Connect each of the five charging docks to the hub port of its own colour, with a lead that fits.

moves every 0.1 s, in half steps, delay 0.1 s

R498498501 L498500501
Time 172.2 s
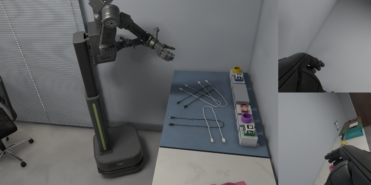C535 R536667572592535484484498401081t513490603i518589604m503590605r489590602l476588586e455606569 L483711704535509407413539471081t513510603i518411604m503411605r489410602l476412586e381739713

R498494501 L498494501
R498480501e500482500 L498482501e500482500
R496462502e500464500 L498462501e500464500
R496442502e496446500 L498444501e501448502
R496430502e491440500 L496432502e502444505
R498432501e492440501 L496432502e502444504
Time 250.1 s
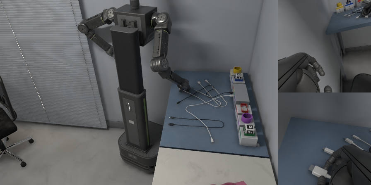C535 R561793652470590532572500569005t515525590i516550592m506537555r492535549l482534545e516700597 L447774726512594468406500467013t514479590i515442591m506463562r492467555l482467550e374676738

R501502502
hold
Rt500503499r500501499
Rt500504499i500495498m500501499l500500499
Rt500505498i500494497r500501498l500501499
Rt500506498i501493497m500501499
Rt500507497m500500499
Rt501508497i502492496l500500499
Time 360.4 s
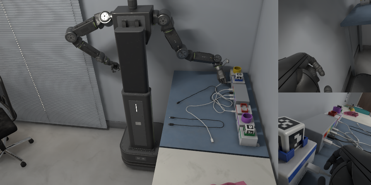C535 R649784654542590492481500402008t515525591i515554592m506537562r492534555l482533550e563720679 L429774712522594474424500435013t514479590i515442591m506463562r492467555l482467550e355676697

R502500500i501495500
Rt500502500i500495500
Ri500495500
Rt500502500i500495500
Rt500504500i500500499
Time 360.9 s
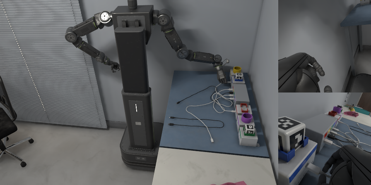C535 R649785654543590492481500402000t515529591i515546592m506537562r492534555l482533550e564720679 L429774712522594474424500435013t514479590i515442591m506463562r492467555l482467550e355676697

Rt500504500
Rt500502498i501496498
Rt500503497i501494498m500500499r500500499l500500499
Ri501494498m500500498r500500498l500500498
Ri501495498
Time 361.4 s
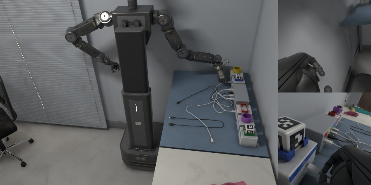C535 R649785654543590492481500402000t515531590i516545592m506537560r492534553l482533549e564720679 L429774712522594474424500435013t514479590i515442591m506463562r492467555l482467550e355676697

Rt501505498i501494497m500500498r500500498l500500498
Rt501506497m500500498
Ri501493496m500500497r500500498l500500498
R504498500t501507497r500500498
R506498500m500500497r500500498l500500498
R510498500r499500498
R514500498t501508496i502491495m500500498r499500498l501501498
R516500498t502510495i502490494m500500498r500501498
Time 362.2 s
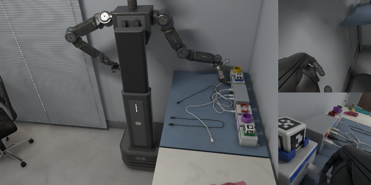C535 R649784655542590492480500402000t514531590i516545592m506537556r492534550l482533545e564720679 L428774712522594474424500435013t514479590i515442591m506463562r492467555l482467550e355676697

R516500498t502511494i502488493m500500498l500501498
R518500498i503488492r500501499
R520500498t503512493i503487491
R522500498t503513493i503486491r499501499
R522498498t503513492i503486490
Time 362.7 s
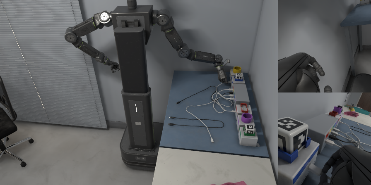C535 R650785654542590491480500402000t513531590i516545592m506537554r492535548l482534543e566719679 L428774712523594474424501435013t514479590i515442591m506463562r492467555l482467550e355676697

Rt503514492i503485490
hold
R522500498
Rt504515491i504484489m500501499l500501500
hold
R520500498t504514491
R510500500t503509494i502490493m500499502r500500501l500500501
R500500500502500500500t502500499i500501498m499498506r501498503l501498504
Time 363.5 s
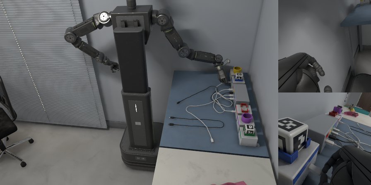C535 R650785654542590491480500402000t513532590i516545592m506538553r491536547l481535543e568718679 L428774712523594474424501435013t514479590i515442591m506463562r492467555l482467550e355676697

R498500500t501492501i499509499m499499506r501498507l501498506
Rt501491502i498510500m500499506r500499506l500499503
Rt500492502i498510501m500499503l500500501
Rt500497500i499505500m500500503r500500502l500500501
Ri500501500m500501502
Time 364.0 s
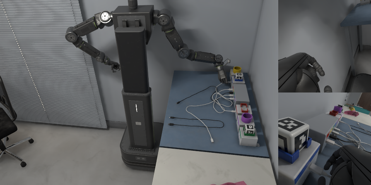C535 R651785654542590492480501402009t514524591i514555592m505536560r492534554l482533548e566719679 L429774712522594474424500435013t514479590i515442591m506463562r492467555l482467550e356676697

Ri500499500
Rl500500501
Ri500499500
R494488502 L504500502500498500500t500498500i500501500
R480468506 L508498504500492500500t500495499i500504499m500500499r500499499l500500499
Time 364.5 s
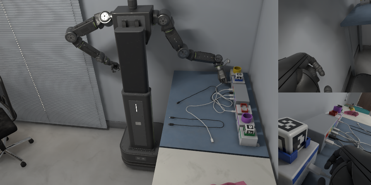C535 R650785654542590492480501402011t514523591i514556592m505537562r492534555l482533549e565719679 L429774712522594474424500435013t514479590i515442591m506463562r492467555l482467550e355676697

R466450511500492500500e435526525 L514498508498486498500t500499500i500501500m500500501r500499500l500501500
R452444519500480500500e413532524 L520498514498480498500r500500501
R443450523500468502500 L524498519498476498500r500500501l500500501
R441458525498458504500 L528496521498472498500
R443468527498452504500 L530496519498470496500
